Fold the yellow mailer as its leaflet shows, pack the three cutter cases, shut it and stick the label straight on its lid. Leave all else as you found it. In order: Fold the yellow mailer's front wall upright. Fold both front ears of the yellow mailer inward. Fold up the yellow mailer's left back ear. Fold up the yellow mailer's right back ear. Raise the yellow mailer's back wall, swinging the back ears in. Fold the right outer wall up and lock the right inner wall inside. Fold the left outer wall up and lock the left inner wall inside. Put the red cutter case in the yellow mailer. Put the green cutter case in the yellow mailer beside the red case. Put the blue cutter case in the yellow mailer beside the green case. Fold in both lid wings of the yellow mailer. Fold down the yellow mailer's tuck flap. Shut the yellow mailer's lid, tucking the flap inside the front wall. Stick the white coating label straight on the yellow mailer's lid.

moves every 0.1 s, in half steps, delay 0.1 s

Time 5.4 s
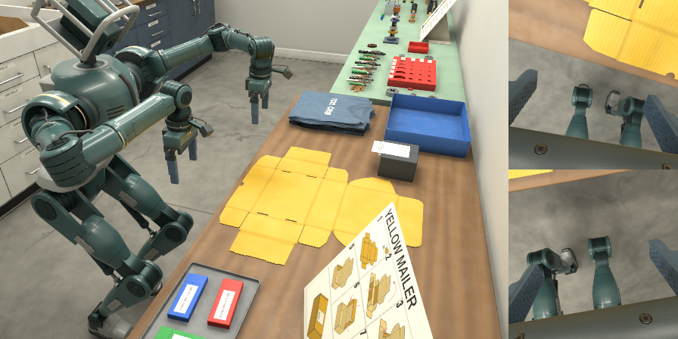C534 R457657482501600500472501404110e410613424 L508650554500600500473500404110e474605620

hold
R500494500 L500494500
R500480500e500482500 L500480500e500482500
R500464500e500464500 L500464500e500464500
R500454500e500454500 L500452500e500454500
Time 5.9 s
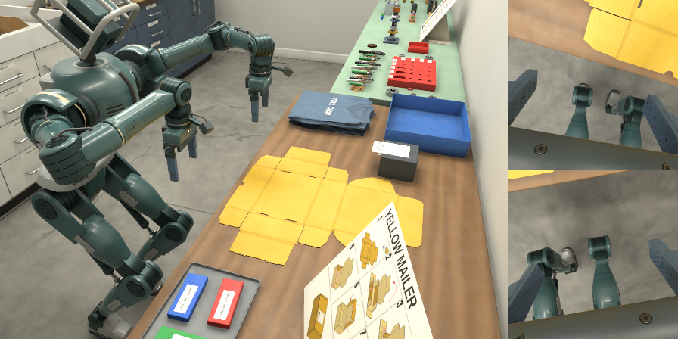C534 R457653482501600501472501404110e410612424 L508647554499600500473500404110e474604620

R500452500e500454500 L500450500e499454499
R500454500e500458500 L500456500e500458500
R500466500e500462500 L500466500e501462501
R500482500e500472500 L500482500e501472501
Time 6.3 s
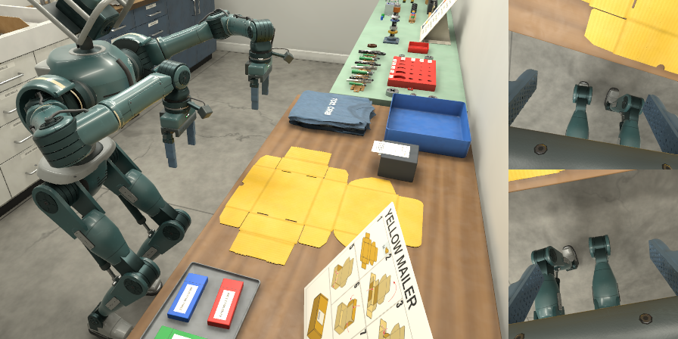C534 R457643483501600501472501404110e410602424 L508637554500600500473500404110e474594620

hold
hold
hold
hold
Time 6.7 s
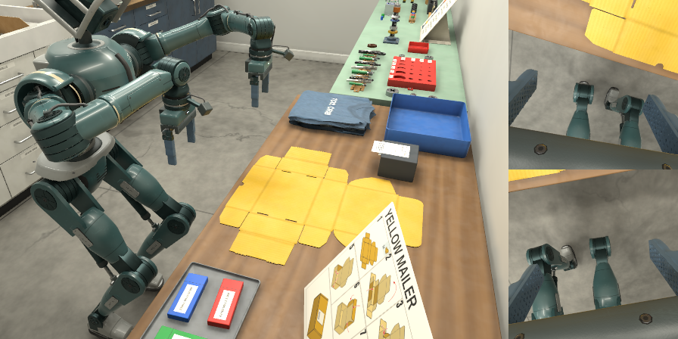C534 R457642482501600500472501404110e410599424 L508636554500600501473500404110e474590620

L500498500
B505501499
B516502496
B531504492
B544506488
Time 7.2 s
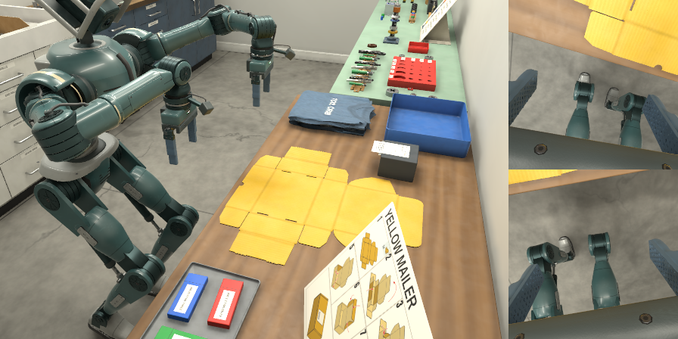C534 R459642482501600500472501404110e412599423 L510635553500600500472500404110e477590619

B553507486
B556507486
B553507487
B545506488
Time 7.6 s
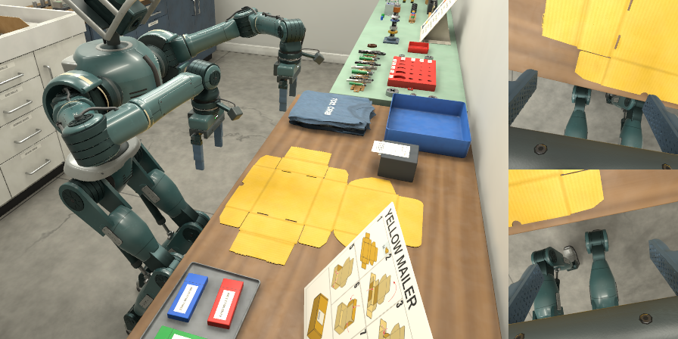C534 R478642475501600500468501405110e428599419 L533635544500600500468500405110e501590612

B532504491
B517502495
hold
hold
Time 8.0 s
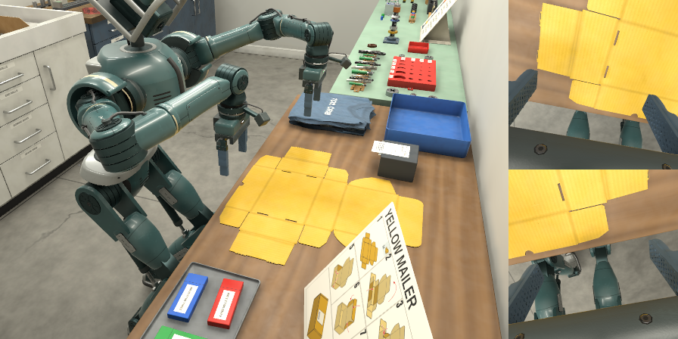C534 R491642470500600501465501406110e440599415 L548636538499600501466500406110e518590606

hold
hold
hold
hold
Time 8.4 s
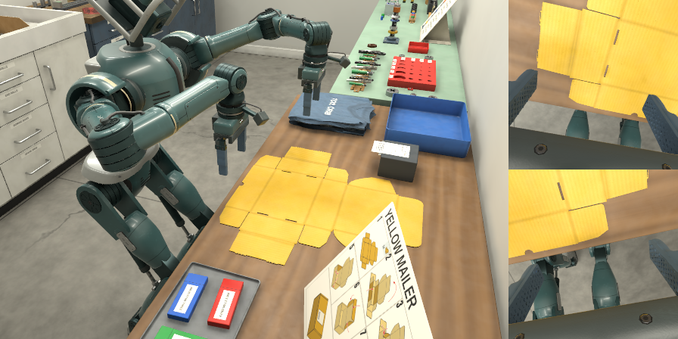C534 R490642470501600500465501406110e440599415 L547635538500600501466500406110e518590606

hold
R500500503501502501500
R498502511504504501500
R496504526511506502500
R492504539517510505500e503498503
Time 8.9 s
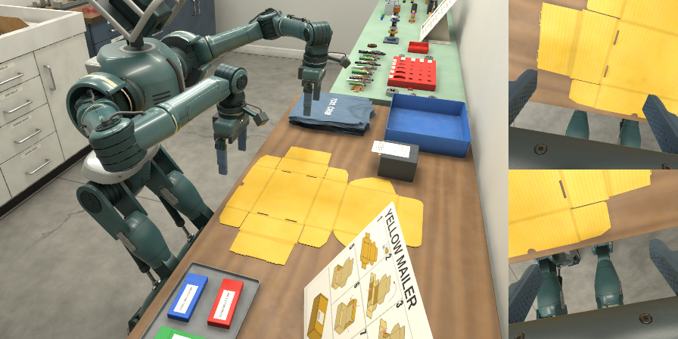C534 R490642472500600503463503407110e440599415 L547635538500600500466500406110e518590606

R490504550523516507500e503496503
R487500564529522510500e506500503
R482498576533526514500e507502504
R478492586538532521500e509502505
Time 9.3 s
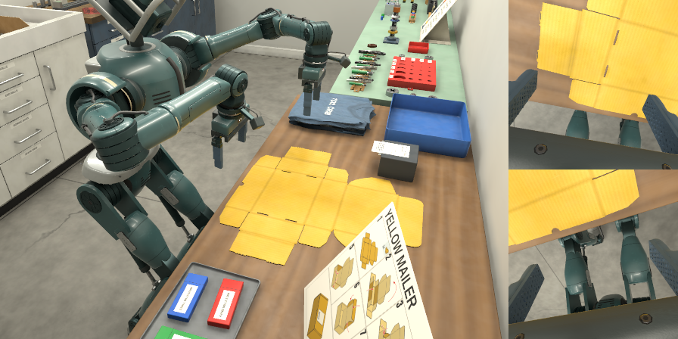C534 R488642484496597522450517415110e441599416 L547635538500600500466500406110e518590606

R479484594542538528500e512506505
R478472602544544535500e513504506
R476462603544548543500e512504505
R481450604546552553500e513506506
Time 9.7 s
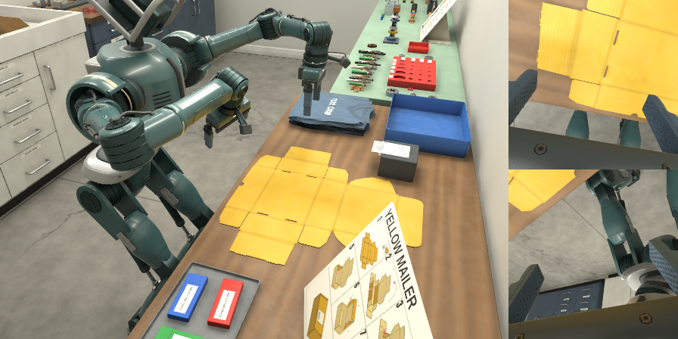C534 R483638505487583554423526441110e443599417 L547635538500600501466500406110e518590606

R488438602548556563500e513506506
R497430598547560576500e515506508
R510424587546562586500e513508506
R525422577544564597500e515510508
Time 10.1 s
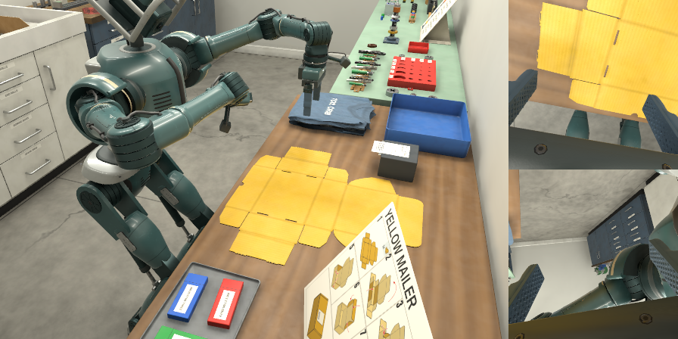C534 R482622529484545588402485490110e447600419 L547635538500600501466500406110e518590606

R543424563542564606500e515508508
R559436551539562614500e517508511
R574454535538562621500e516512509
R584478520538562627500e515512508
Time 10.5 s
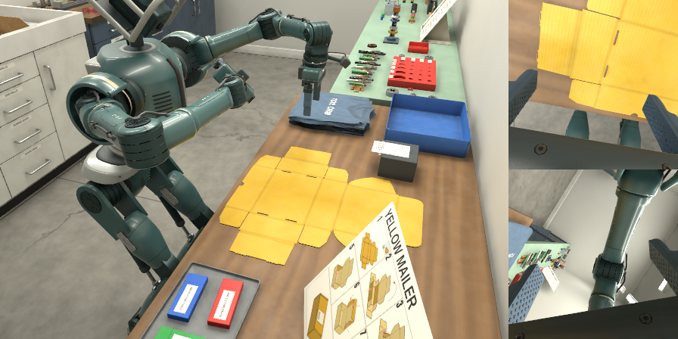C534 R492609540503513599439422512110e450601421 L547635538500600501466500406110e518590606

R590504509537560631500e517510511
R589532497533560633500
R582556488531562632500
R569574481528562626500e519510515
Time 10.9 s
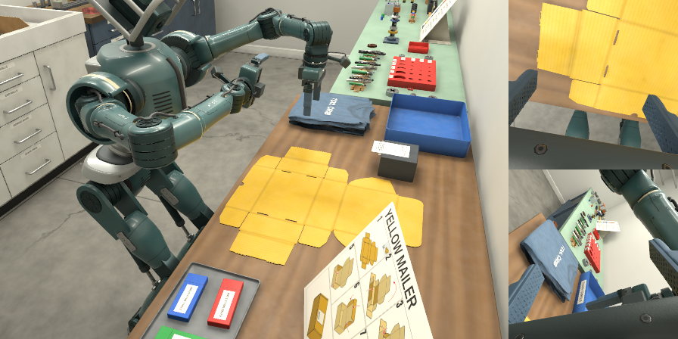C534 R511612541540508591535407493110e454602423 L547635538500600500466500406110e518590606

R553584478527562619500e521500519
R537588474522564612500e521494519
R520586472518564605500
R502584472512564597500
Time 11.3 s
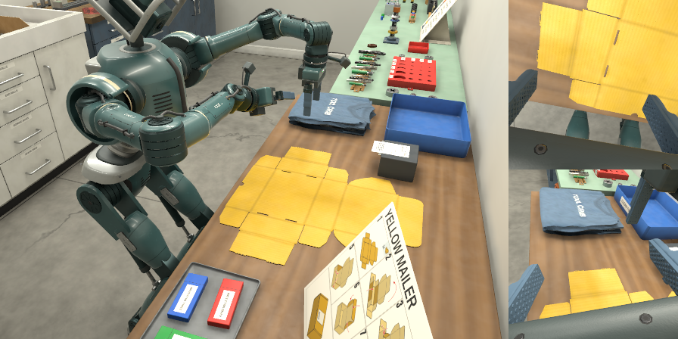C534 R521630536560538571580469449110e458603427 L547635538500600501466500406110e518590606

R482582470507564590500
R466576469501562582500
R453566468495560577500
R443556467492556568500
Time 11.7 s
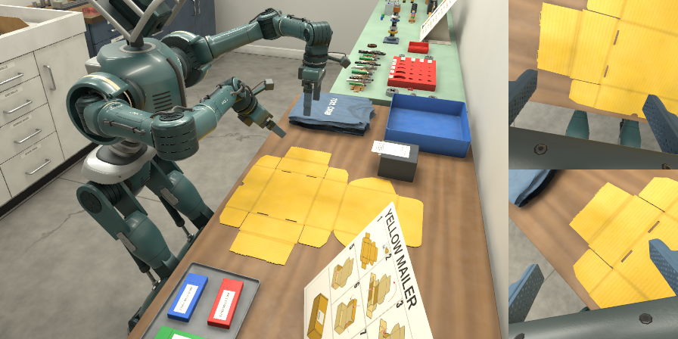C534 R514649528548577543544522413110e464602433 L547635538500600501466500406110e518590606

R436546469487552561500
R433536469484548553500
R438526470482542546500
R439518472482536540500e512496519
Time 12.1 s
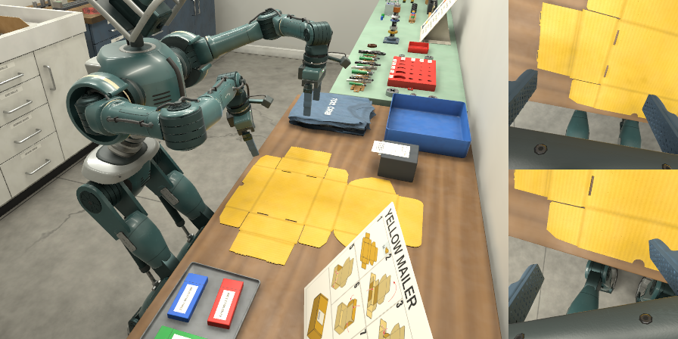C534 R500658522523595521499521402110e467600438 L547635538500600501466500406110e518590606

R445512474482532535500e512502516
R452506478482526529500e512504516
R461502481484520523500
R470500486488514516500
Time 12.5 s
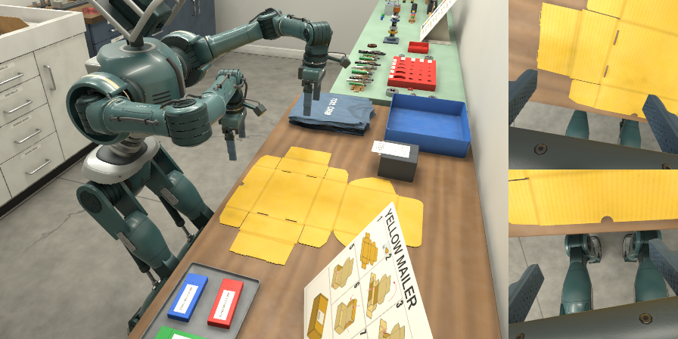C534 R490659517506600506478507403110e469600440 L547635538500600501466500406110e518590606

R478500488491510510500
R487500494495506506500
R494498497497504503500
hold
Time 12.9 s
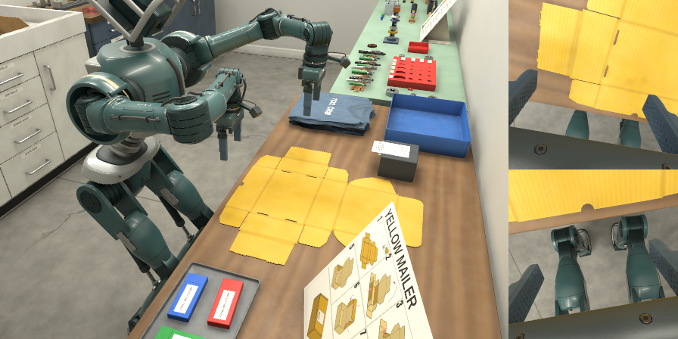C534 R486659515499600501471500404110e470599442 L547635538500600501466500406110e518590606

R501500501
hold
R500502500500498500460 L500502497500498500500
R501514501500498500460 L502530472500480500500
R503530503501500501460 L506564437500458500500
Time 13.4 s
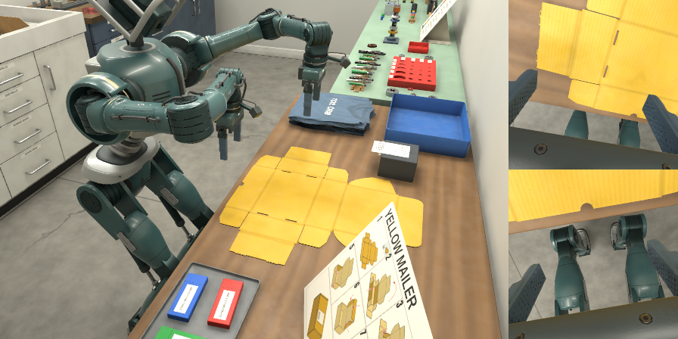C534 R486659515499600500471500404102e470599442 L547636537500600500468500405110e518590606

R503540503501500501462 L508582418500446500500
R501542501 L506584413500442500500
R502540504 L505584415499442499500e508530418
R503540503 L506586416499442499500
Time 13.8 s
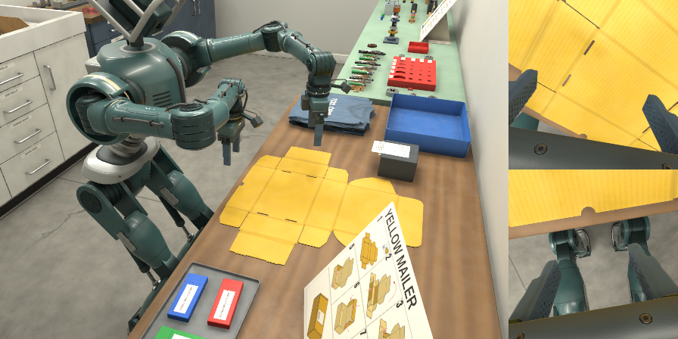C534 R487668516498600501471500404066e471603443 L548653520499600501508501400110e521596591

R504536501 L507584415499442499500
R503532500 L507584415499444499500
R503526500 L505580423499448499500
R503524500 L504576436499454499500
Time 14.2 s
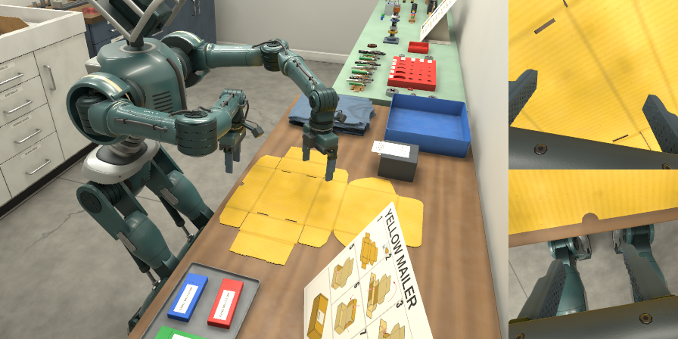C534 R487676516498600501471500404060e472608443 L549672502500600501549501413110e520606572

R503522500 L505570459499470499500
R504522498 L503562481
R504522498 L501548496e495520487
R504522498 L500536497
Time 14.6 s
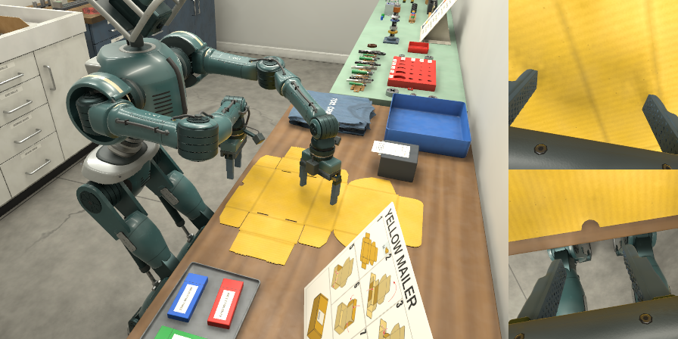C534 R488681516498600501471500404060e473611444 L550686494500600500564500423110e517616560

R504522498 L501526499
R503522500 L500526500
R503516500 L501522501
hold
